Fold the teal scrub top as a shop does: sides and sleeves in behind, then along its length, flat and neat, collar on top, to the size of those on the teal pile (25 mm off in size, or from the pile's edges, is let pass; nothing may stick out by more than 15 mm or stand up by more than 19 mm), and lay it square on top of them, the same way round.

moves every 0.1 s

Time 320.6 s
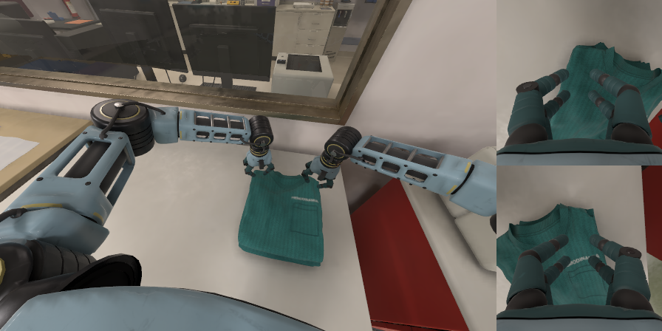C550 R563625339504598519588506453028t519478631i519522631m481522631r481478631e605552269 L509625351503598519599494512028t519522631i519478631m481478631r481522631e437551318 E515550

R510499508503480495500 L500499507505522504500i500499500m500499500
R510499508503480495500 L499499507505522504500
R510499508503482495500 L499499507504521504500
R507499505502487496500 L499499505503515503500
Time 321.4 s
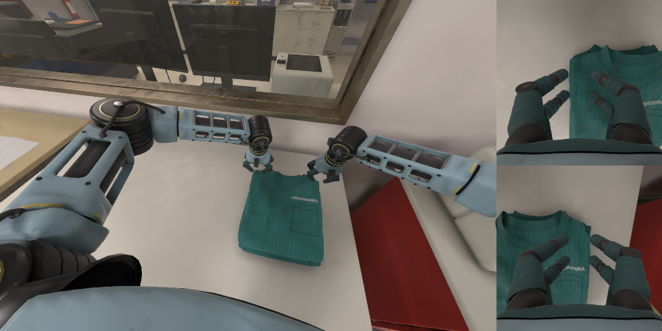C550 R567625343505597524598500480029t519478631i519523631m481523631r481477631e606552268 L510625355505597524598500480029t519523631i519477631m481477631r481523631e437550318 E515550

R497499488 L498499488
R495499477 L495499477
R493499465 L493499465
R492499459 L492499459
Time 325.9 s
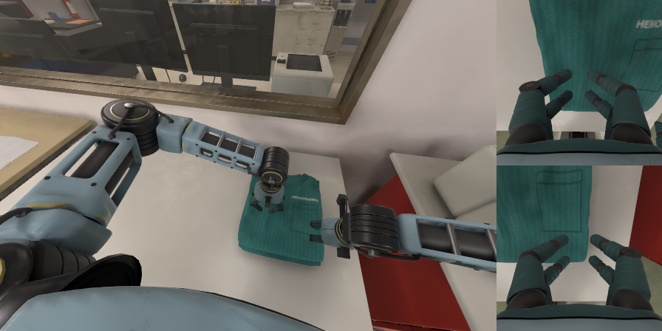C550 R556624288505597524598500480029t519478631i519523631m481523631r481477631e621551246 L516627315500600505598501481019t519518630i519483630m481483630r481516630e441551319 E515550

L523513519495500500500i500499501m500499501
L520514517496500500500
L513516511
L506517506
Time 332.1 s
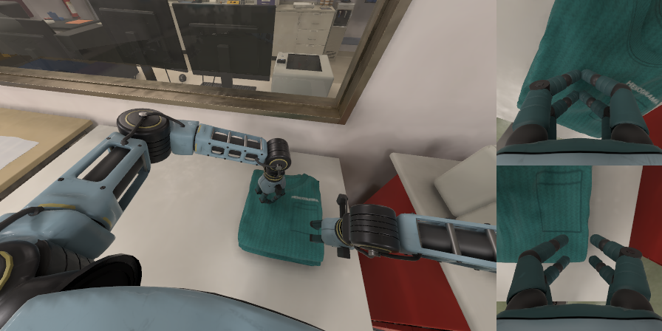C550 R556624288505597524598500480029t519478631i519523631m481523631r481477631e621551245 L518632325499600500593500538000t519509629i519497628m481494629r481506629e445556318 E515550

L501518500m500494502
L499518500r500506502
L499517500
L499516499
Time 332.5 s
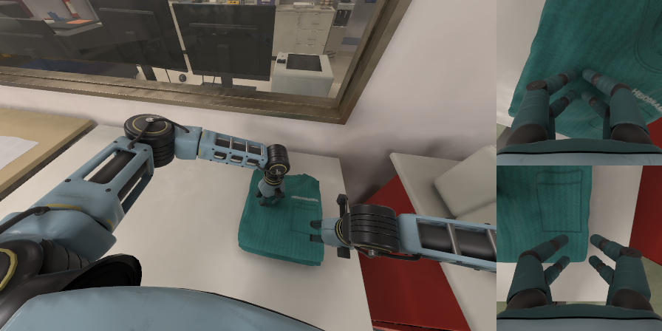C550 R556624288505597524598500480029t519478631i519523631m481523631r481477631e621551245 L519638325499600500592501539007t519512631i519489631m481489631r481511631e446559318 E515550

L499514499
L499512499
L499510499
L499508499
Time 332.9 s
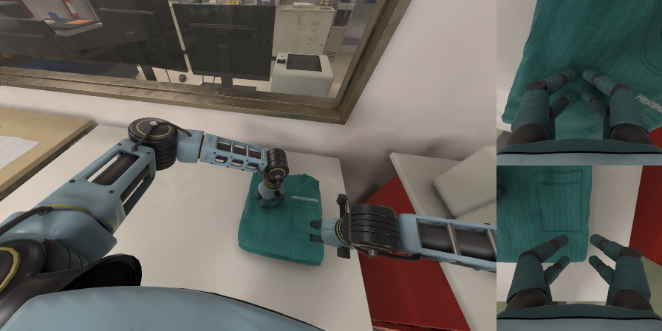C550 R556624288505597524598500480029t519478631i519523631m481523631r481477631e621551246 L519642325500600500592500538006t519512630i519489631m481489630r481512631e447561318 E515550

L499507499m500499501
Lt500501501i500498501r500501501
Lm500498501
hold
hold
Lt500502501i500498501r500502501
Lm500497501
hold
Lt500503502
Li500497502
Lm500497502r500503501
Lt500504501
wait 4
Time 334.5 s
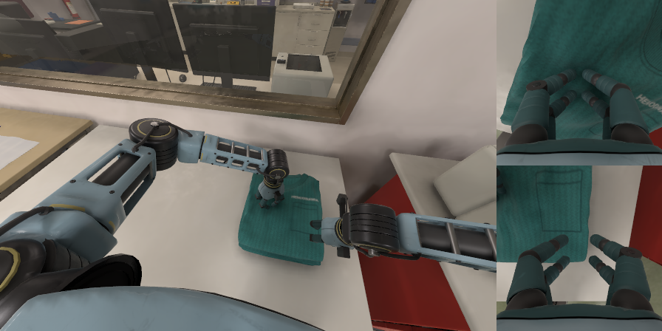C550 R556624289505597524598500480029t519478631i519523631m481523631r481477631e621551246 L519642326500600501592500538008t519512631i519488631m481488631r481512631e448561318 E515550

Lm500496501
hold
Li500496501r500503501
Lt500504502
hold
L498503500e499499500
L498500500m500496501e501495501
L498495499e499494501
L499490499
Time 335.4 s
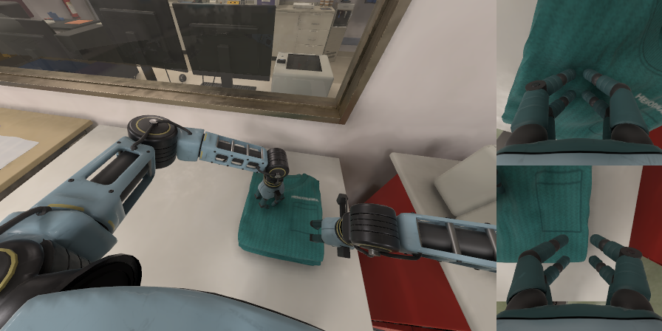C550 R556624288505597524598500480029t519478631i519523631m481523631r481477631e621551246 L519641326500600500592500538010t519514632i519487631m481487631r481512631e447560318 E515550

L499486499t500502500r500503501
L499482499t500502500i500497501m500497501r500503501
L499481499501501499500t500501499i500499500m500499500
L499482499502504499500t500499499i500501499m500501499r500500499
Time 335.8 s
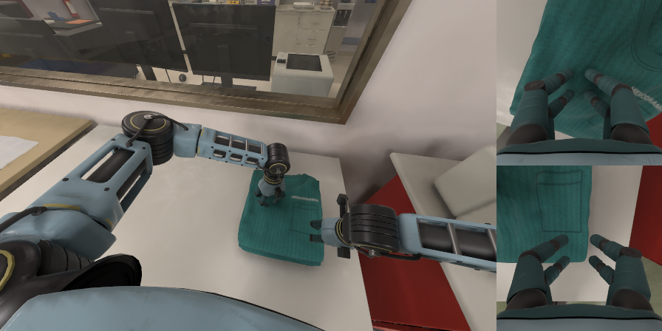C550 R556624288505597524598500480029t519478631i519523631m481523631r481477631e621551245 L519636325500600501592500538015t519516632i519485632m481485632r481515632e446557318 E515550

L498483498503507500500t500500499i500500499m500500499r500501499
L498484498503509500500t500499499i500500499m500501499r500500499
L497485498504511500500t500503500i500497500m500497500r500503500
L497486498505513500500t500501500i500499500m500499500r500501500
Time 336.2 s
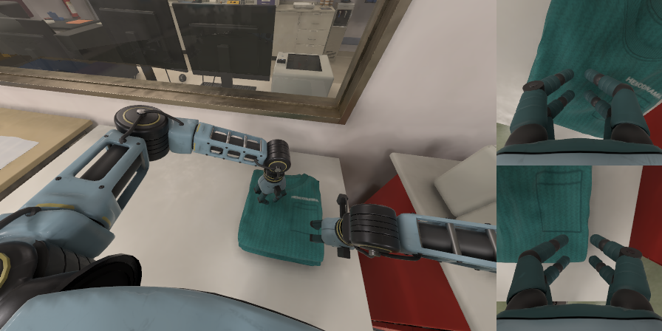C550 R556624288505597524598500480029t519478631i519523631m481523631r481477631e621551245 L518631325501600505596498528016t519516631i519484631m481484631r481516631e445554319 E515550

L497487497506514500500t500504500i500496500m500496500r500504500
L496488496506515500500t500501500i500499500m500499500r500501500
L495489495507516500500t500504500i500496500m500496500r500504500
L494490494507517500500t500501500i500499500m500499500r500501500
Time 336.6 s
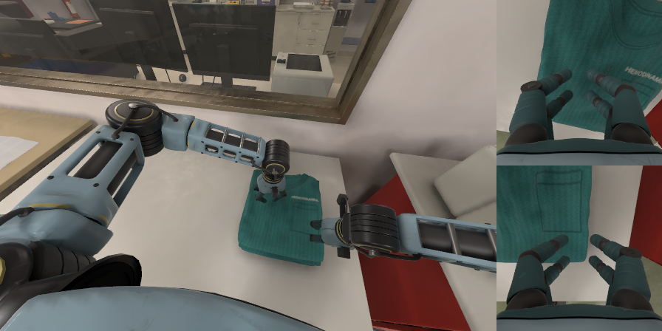C550 R556624288505597524598500480029t519478631i519523631m481523631r481477631e621551245 L517627324502599512599497511021t519519631i519482631m481482631r481519631e443551319 E515550

L493491493508518501500t500504500i500496500m500496500r500504500
L493492492508518502500t500501500i500499500m500499500r500501500
L493493492508518502500t500503500i500496500m500496500r500504500
L493495492508518502500t500502500
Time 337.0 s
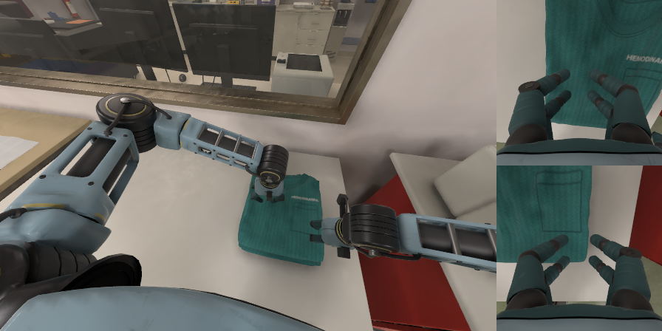C550 R556624288505597524598500480029t519478631i519523631m481523631r481477631e621551245 L515624322504598520600498491027t519521631i519479631m481479631r481521631e441548319 E515550

L494497493506515502500t500502500
hold
hold
hold
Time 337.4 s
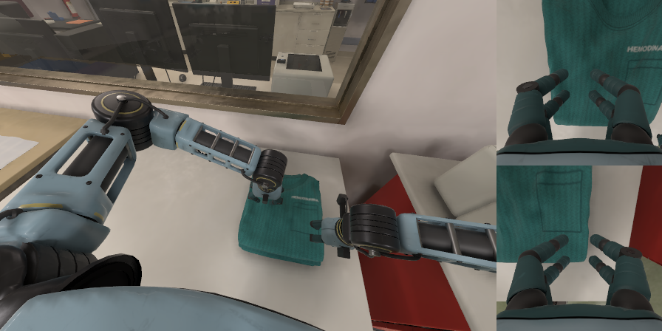C550 R556624288505597524598500480029t519478631i519523631m481523631r481477631e621551245 L514624321504597524598500480030t519523631i519477631m481477631r481523631e440547319 E515550

L498499498
L494499496
L489499493
L483499488
L478499485
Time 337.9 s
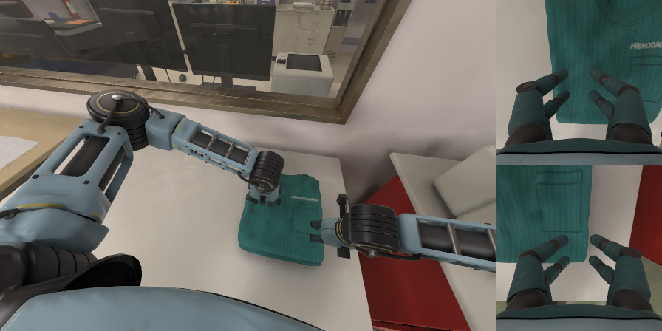C550 R556624288505597524598500480029t519478631i519523631m481523631r481477631e621551245 L512624319505597524598500480030t519523631i519477631m481477631r481523631e438547318 E515550

L478499485
L482499488
L489499492
L495499496500500500500
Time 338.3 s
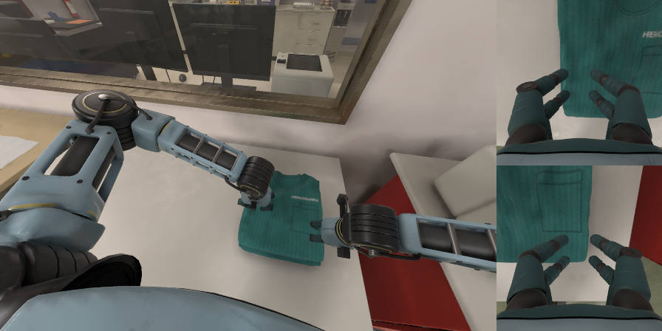C550 R556624288505597524598500480029t519478631i519523631m481523631r481477631e621551246 L506623315505597524598500480030t519523631i519477631m481477631r481523631e433546318 E515550

hold
hold
hold
L494500496
L489499493
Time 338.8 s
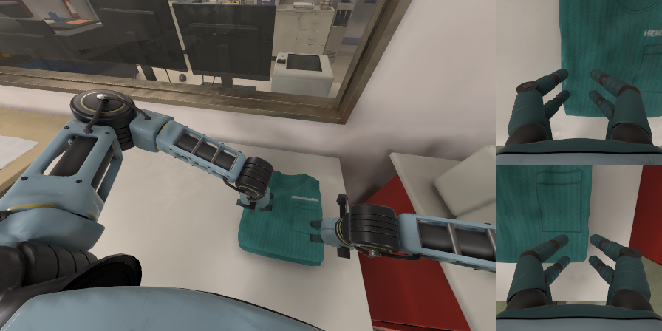C550 R556624288505597524598500480029t519478631i519523631m481523631r481477631e621551246 L505623315505597524598500480030t519523631i519477631m481477631r481523631e432546318 E515550

L480499488
L474498485
L472498486e476494494
L475498489e478494494
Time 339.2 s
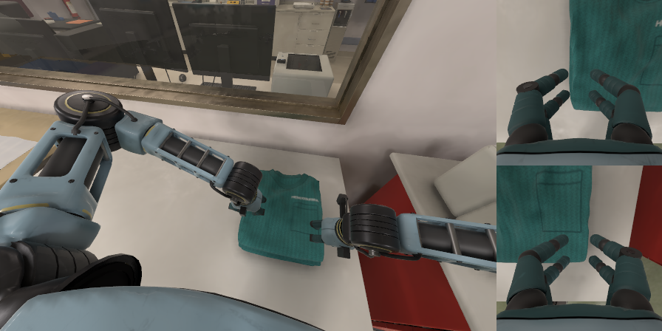C550 R556624288505597524598500480029t519478631i519523631m481523631r481477631e621551246 L498623311505597524598500480030t519523631i519477631m481477631r481523631e426546316 E515550

L483498494e487497495
hold
hold
L499499499
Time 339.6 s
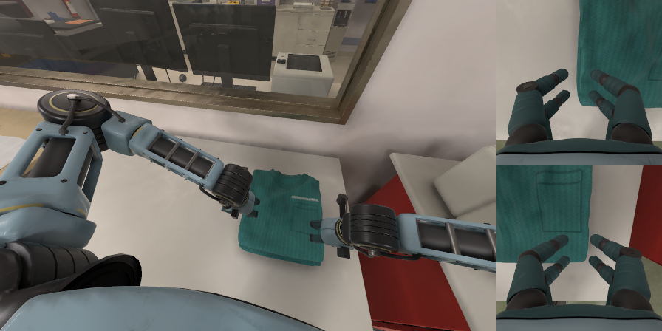C550 R556624288505597524598500480029t519478631i519523631m481523631r481477631e621551246 L494623310505597524598500480030t519523631i519477631m481477631r481523631e422545315 E515550

hold
hold
R501497500t500498500i500502500m500502500r500498500 L496497500t500502500i500498500m500498500r500502500
R504494500499500500500t500495500i500504500m500504500r500496500 L493495502t500505500i500495500m500495500r500504500
R506491501498500501500 L490492504499500500500i500496500
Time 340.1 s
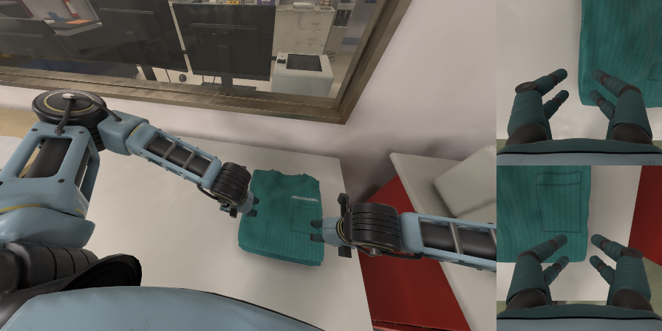C550 R557623288505597523598500480034t519475631i519525631m481525631r481475631e621550245 L493622310505597524598500480035t519526631i519474631m481474631r481525631e421544315 E515550

R507489502t500495500i500505500m500505500r500495500 L488491505t500505500i500495500m500495500r500505500
R508488502498500501500t500496500i500504500m500504500r500496500 L486489506498500501500t500504500i500496500m500496500r500505500
R509487502497500500500t500495500i500506500m500506500r500494500 L485488507t500505500i500495500m500495500r500506500
R510486503497500500500t500495500i500505500m500506500r500495500 L484487508498500501500t500505500i500494500m500494500r500506500
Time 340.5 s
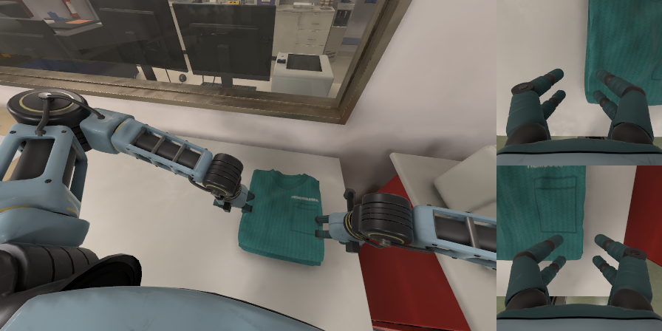C550 R560619289504598521598500480045t519469631i519530631m481530631r481470631e623549242 L489618312504597522598500480045t519531631i519470631m481470631r481531631e415543312 E515550

R510485503497500500500t500495500i500506500m500506500r500494500 L483486509498500500500t500505500r500505500
R511484502t500494500i500506500m500506500r500494500 L482486509498500500500t500506500i500493500m500493500r500506500
R511483502498500500500t500495500i500506500m500505500r500494500 L481485509498500500500t500505500r500505500
R511482502498500500500t500494500i500507500m500507500r500493500 L481485509498500501500t500507500i500492500m500492500r500507500
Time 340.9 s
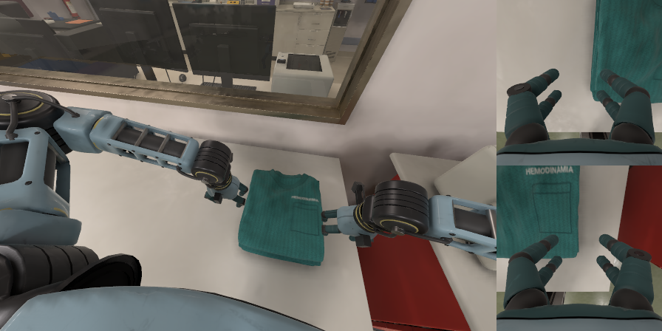C550 R564614290504598518598500480057t519463631i519537631m481537631r481463631e624547238 L483614316504598519598500480058t519538631i519463631m481463631r481537631e408542308 E515550

R511482502498500500500t500495500 L481485509498500501500
R511482502498500501500t500493500i500507500m500507500r500493500 L482486509498500501500t500507500i500492500m500493500r500508500
R510483502498500500500m500506500 L482486508498500501500m500494500
R509483501498500500500t500493500i500507500m500507500r500493500 L482487508498500501500t500506500i500493500m500493500r500507500
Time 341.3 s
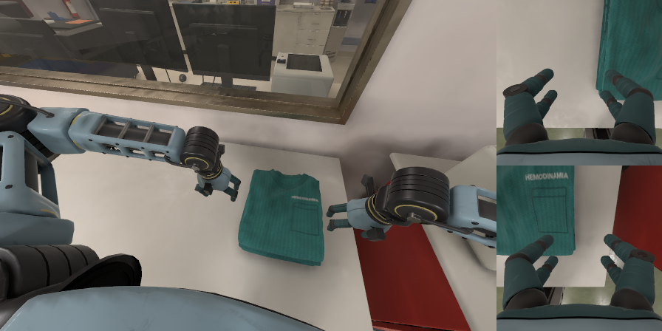C550 R567608291503599516598500480071t519456631i519543631m481544631r481457631e624546235 L477609319504598517598500480073t519545631i519455631m481456631r481544631e401541304 E515550

R509484501i500506500m500506500r500494500 L483487508498500501500t500506500i500494500m500494500r500506500
R509485501499500500500t500494500i500507500m500506500r500493500 L484488507t500506500i500494500m500494500r500506500
R508486501499500500500t500495500i500506500m500506500r500494500 L486489506498500500500t500506500i500494500m500494500r500506500
R506487500t500495500i500505500m500505500r500495500 L487490506
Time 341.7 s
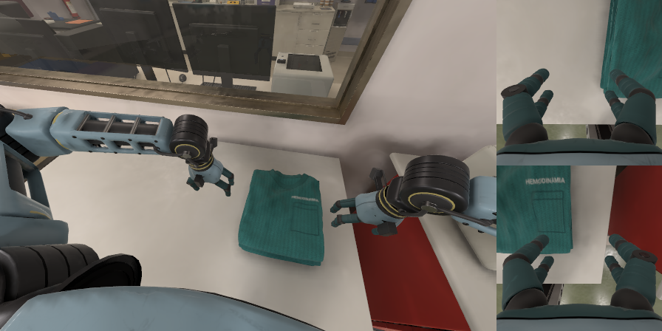C550 R570604292503599515598500480085t519449631i519550631m481550631r481450631e625544233 L472605321503599515598500480087t519552631i519449632m481449632r481551632e397541299 E515550

R505489500499500500500t500497500 L489492505t500502500
R504492500 L493494503
L496497501500499501500
hold
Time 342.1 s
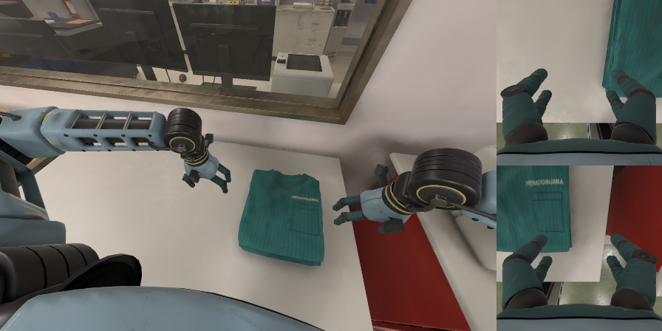C550 R571601292503599514598500480089t519447631i519552632m481552631r481448631e625544232 L470604322503599514598500480090t519553631i519447632m481447632r481552632e394541297 E515550

hold
L500500499500500500500
hold
hold
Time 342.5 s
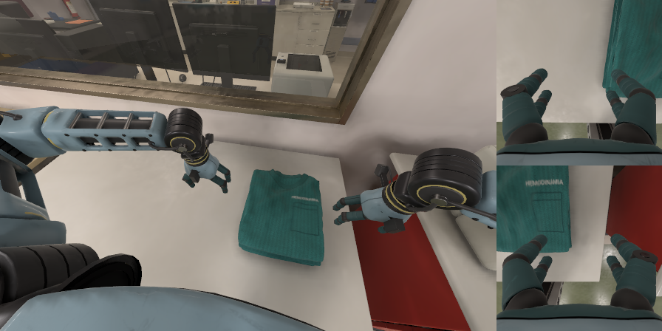C550 R571601292503599514598500480089t519447631i519552632m481552631r481448631e625544232 L470604322503599514598500481090t519553631i519447632m481447632r481552632e395541297 E515550

hold
hold
hold
hold
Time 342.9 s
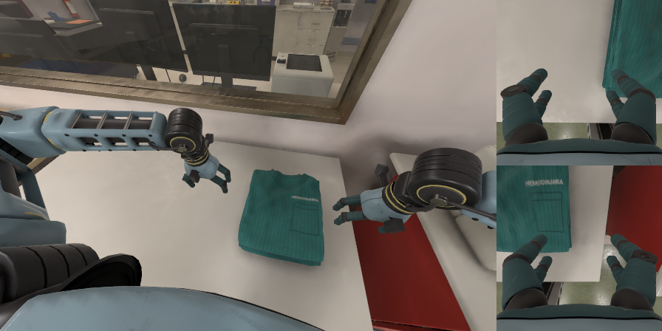C550 R571601292503599514598500480089t519447631i519552632m481552631r481448631e625544232 L470604322503599514598500481090t519553631i519447632m481447632r481552632e395541297 E515550

done
